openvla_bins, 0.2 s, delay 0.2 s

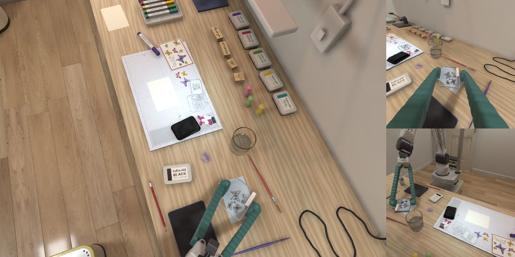R 148 232 857, 45 -30 84, 78 60 -20, 93. Camera 899, 6 -39 -92

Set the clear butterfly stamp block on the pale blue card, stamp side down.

128 128 123 128 128 128 154
